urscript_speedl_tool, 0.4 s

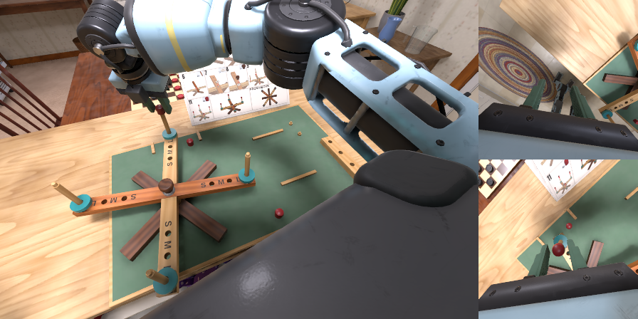R -211 322 433, 3 96 29, 99 1 -13, 35. L -405 289 -48, 1 100 1, 64 -1 77, 49. Base. Head -30 51. Camera 1312, 0 78 62, 100 0 0

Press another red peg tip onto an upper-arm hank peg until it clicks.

speedl(in_tool([0.019, 0.000, -0.064, 0.01, 0.00, -0.02]), a=5) # right
rq_move(173) # right
speedl(in_tool([0.000, 0.000, 0.000, 0.00, 0.00, 0.00]), a=5) # left
rq_move(141) # left
set_base([0.000, 0.000, 0.000])
set_head([0.00, 0.00])
